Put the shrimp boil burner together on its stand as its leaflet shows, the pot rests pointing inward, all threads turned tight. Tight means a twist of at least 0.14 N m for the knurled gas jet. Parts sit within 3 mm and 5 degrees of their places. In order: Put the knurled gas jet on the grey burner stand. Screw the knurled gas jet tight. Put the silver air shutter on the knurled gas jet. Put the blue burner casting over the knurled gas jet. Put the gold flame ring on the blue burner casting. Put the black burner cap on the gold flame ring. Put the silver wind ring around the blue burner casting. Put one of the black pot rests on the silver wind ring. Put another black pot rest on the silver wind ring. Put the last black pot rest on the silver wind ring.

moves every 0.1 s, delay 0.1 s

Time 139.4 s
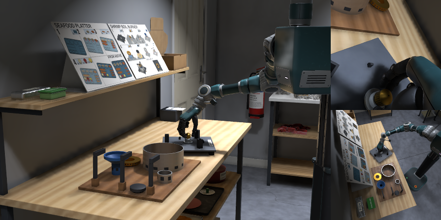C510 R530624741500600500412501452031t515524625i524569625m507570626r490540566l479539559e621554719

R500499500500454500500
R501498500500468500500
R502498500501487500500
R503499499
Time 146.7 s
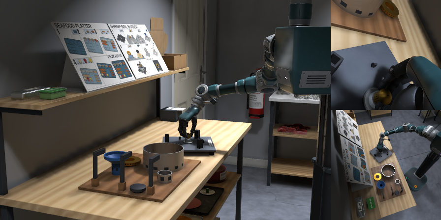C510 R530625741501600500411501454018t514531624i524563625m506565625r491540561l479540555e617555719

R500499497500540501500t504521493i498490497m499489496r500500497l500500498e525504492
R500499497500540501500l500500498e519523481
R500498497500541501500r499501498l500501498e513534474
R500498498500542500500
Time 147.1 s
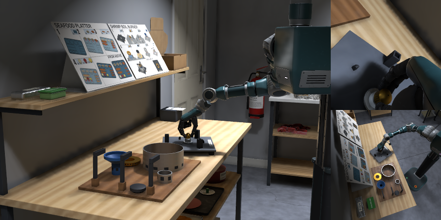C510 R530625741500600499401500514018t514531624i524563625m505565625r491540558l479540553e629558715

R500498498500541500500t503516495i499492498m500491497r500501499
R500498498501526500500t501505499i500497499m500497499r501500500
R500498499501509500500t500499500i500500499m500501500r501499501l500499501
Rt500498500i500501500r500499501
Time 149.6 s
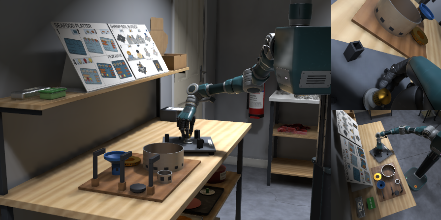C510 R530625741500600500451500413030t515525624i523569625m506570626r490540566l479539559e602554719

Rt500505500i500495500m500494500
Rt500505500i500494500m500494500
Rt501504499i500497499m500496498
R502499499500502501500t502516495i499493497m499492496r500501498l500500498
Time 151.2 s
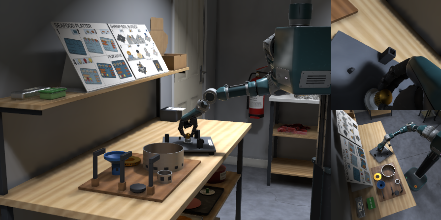C510 R530625740500600499404501526017t509532623i524561625m506565626r490541558l478541552e630556715

R501498499501525500500
R501497500501526500500
R501497500500526500500i497490496r499501499l500501499
R501498500500524500500
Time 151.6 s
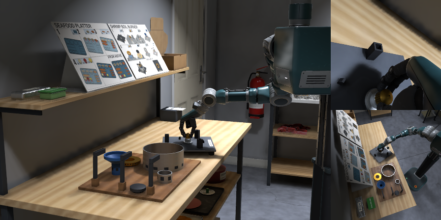C510 R529625740500600500420500560016t512532624i524560624m505566626r490541557l478541552e630567707

R502497500500516500500
Rt512528488m500481491r500501499
R503498501t507526489m500480490
Rt504524490
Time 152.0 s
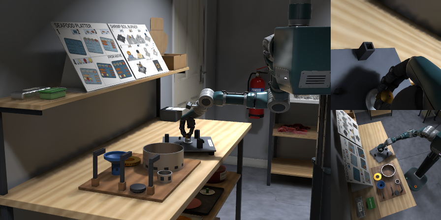C510 R529625739500600499432500573013t520535623i523560624m506566626r490542556l478542551e627573702

Rt498515494i499493498m500483493
Rt495500500i500498499m500494498
Rt495492503i500502501m500502501
Rt495491502i500503500m500502500
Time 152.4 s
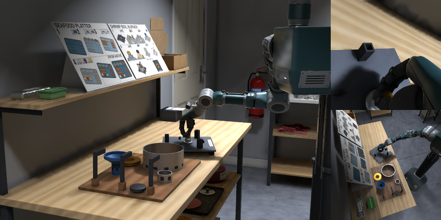C510 R528625740499600500432500573005t526542621i524558624m506566626r490543556l478542551e627573702

R505499500500499499500t495492502i500503500m500503500
Rt495494501i500502500m500502500
Rt496493501i499504500m500504500r500499501l500500501
R502500500500499500500t494488501i499508500m500505499r500499504l500498504
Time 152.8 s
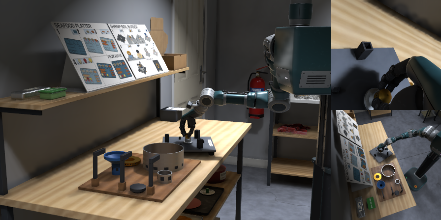C510 R529624740500600500432500573019t522533623i524565625m506569627r490543556l478542551e628573703

Rt493486501i499510500m500503499l500499503
R501500499t495492501r500499506l500499504
Rt498498500i500502500
Ri500498500r500500504l501498504
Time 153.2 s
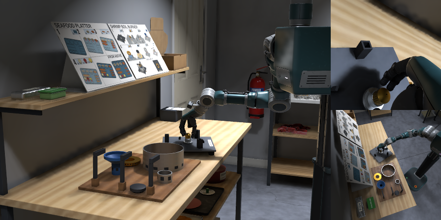C510 R530624740500600500431500573039t515520624i523575625m506573626r490541561l478541555e628573703

Rt500501500r500500502
Rr500500502l501499503
R499499498r500500502
Rr500500502
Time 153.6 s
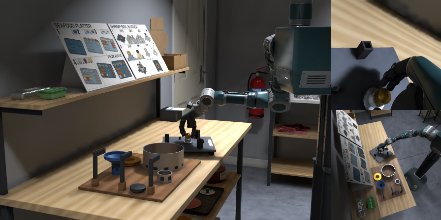C510 R529624740500600500431500573037t515521624i523572625m506573626r490541565l479539559e628573703

Rr500499501
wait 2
R501500500t500504500i501497500m500494499
R501501501t500510500i501491500m500488499
R501501501501499500500t500511500i500490500m501487499
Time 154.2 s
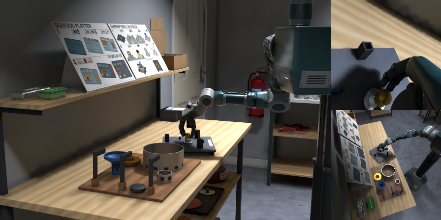C510 R529625740500600500431500572032t515523624i524571625m506570625r490540566l479539559e627573703

R501500500t500509500i500490500m500495500
R501500499500500500500t500498500i500496500m500502500
Rt500506498i499499499m500496498
R501500499t501517494i498494497m500490496r500501498l500500498
R501500499500502500500t502522493i498492497m500488496r500500497l501500497
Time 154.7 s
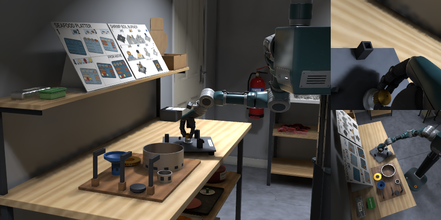C510 R529625741500600500431500572021t516528625i524563625m506565625r490540566l479539559e627573703

R501499499500510500500t501520494r500500497
R501499499500518500500m499489496r500500497l501501497
R501499499500522500500t502522492i498490497m499487495r500500497
R501499500500523500500t504525491i498489497m499485494r500500497l500500498e482513489
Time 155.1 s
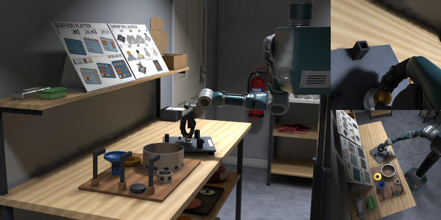C510 R529625740500600500441500581019t514530624i524563625m507564626r490540563l479539556e625576700

R501499500500524500500t506527489i498488496m499484493r500500497l500500498
R502499500500522500500l500500498
R502498500500514500500t510527489i498490496r500501497l500501498
Rm498483492
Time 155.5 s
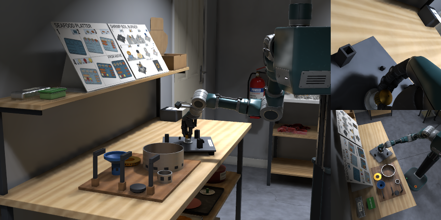C510 R529625740499600500471500596017t510531623i524561624m507565626r490540559l479540553e617582694

hold
Rt513527489r499501499l500501499
Rt511521493i498493498m500487495r500501499
Rt504507498i499497499m501495498
R502498500500500499500t500499500i500501500m501500500r500499501l500499501
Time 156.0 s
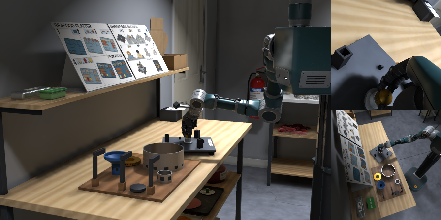C510 R529625740499600500475500597017t509531623i524561624m506565626r490542557l478541551e616583694

Rt500499500m500501500r500499501
Rt500499500i500501500m499502500
R502499500500499500500t500498500i500501500m499503500
Rt501494500i499505500m500505500r500500501l501500501
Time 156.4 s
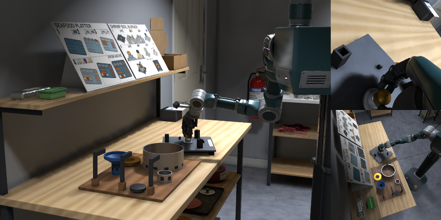C510 R529625740500600500475500597022t509528624i525564625m506566626r490541558l478540552e616582694

R501499499t504491500i500509500m501505500r500500504l501498502
Rt504494501i499509500r500499504l501499505
Rt504498501i499505501r500498503
Rr500500502l500500503
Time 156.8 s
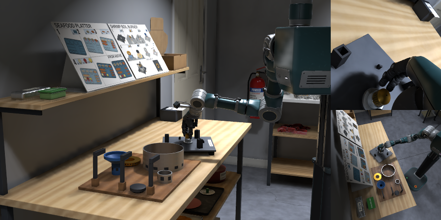C510 R529625741500600500475500597037t513521624i524573625m506572626r490540561l479539556e616582694

R501497499t502498500i500502500m500503499r500500502l500500503
R501486499t501492500i500507500m500508500r500500502l500500502
R500476496500498500500t501487500i500513500m500514500r500500502
R496478479501490499500t500487500i500513500m500513500r500500502l500500501
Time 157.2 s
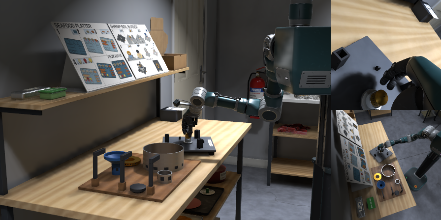C510 R529621740500600500474500597046t515517624i524577626m506577625r491539564l479539559e616582695

R492487461501481497500t500491500e508495505
R490492451502477497500m500504500r500501501e508495505
R489493448502475497500e506495505
R489494447502474497500e502496505
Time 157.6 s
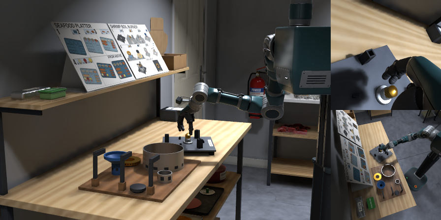C510 R525616724503600503449499586067t515506625i524588625m506588625r491540566l479539560e619580697

R488494448503474497500e499496506
R488494448503475497500e496496506
R489494448503475498500e493496506
R489495447503474498500e491497505
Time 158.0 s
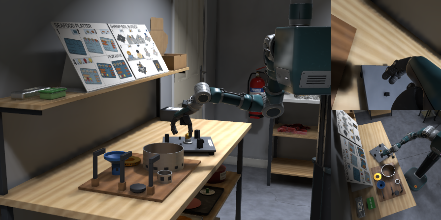C510 R520613702506599509420499560068t515505625i524588625m506588626r491540566l479539560e618578699

R489495447503474498500e488497504
R489495447503475499500e485498503
R490497447503475500500
R490498448503474500500
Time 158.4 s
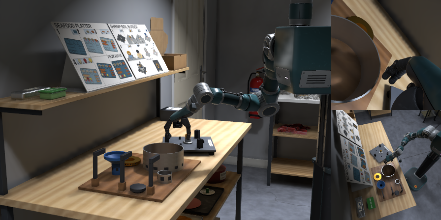C510 R515611680503599517403499525068t515505625i524588625m506588626r491540566l479539560e612578700

R490497448503474500500
R490498448504475500500
R489499448503475501500
R489501448503475501500
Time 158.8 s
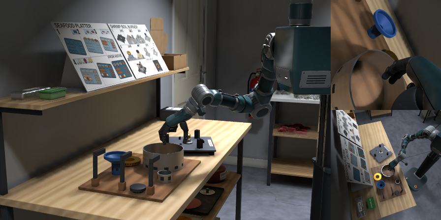C510 R510610657496597522401499487068t515505625i524588625m506588626r491540566l479539560e603579698

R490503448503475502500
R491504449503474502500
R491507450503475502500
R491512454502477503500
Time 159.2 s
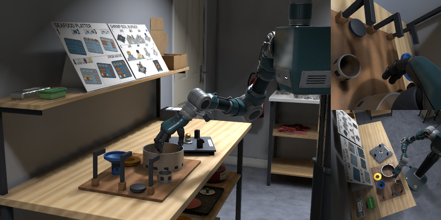C510 R505612635485596524413498450068t515505625i524588625m506588626r491540566l479539560e592581693

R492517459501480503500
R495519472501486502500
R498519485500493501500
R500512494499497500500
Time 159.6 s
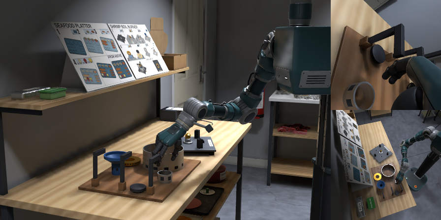C510 R501619620476595522429498430068t515505625i524588625m506588626r491540566l479539560e585583687

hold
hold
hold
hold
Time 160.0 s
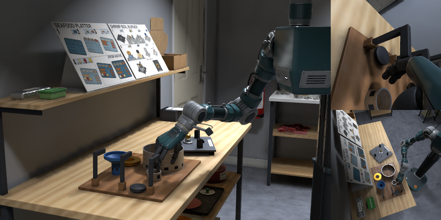C510 R501621619476595520430497429068t515505625i524588625m506588626r491540566l479539560e585583687

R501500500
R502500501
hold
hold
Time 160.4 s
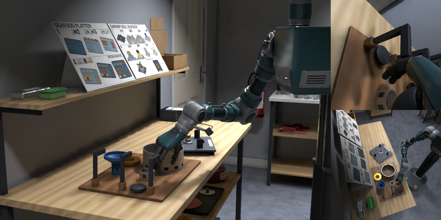C510 R501622620476595520430497429068t515505625i524588625m506588626r491540566l479539560e586583687

hold
R501487499
R499475500
R488472504501497501500
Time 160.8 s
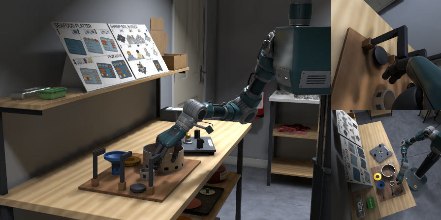C510 R501618620476595520430497429068t515505625i524588625m506588626r491540566l479539560e585583687

R477481509501494501500
R469500512501493501500
R468519512501493501500
R476524509501495501500
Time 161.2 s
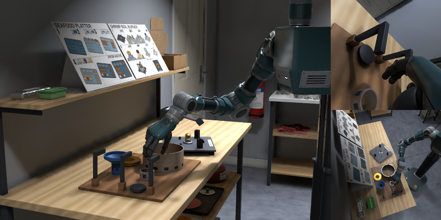C510 R490614624473594519436498423068t515505625i524588625m506588626r491540566l479539560e578578690

R487520505500497501500
R496511501
R500504500
hold
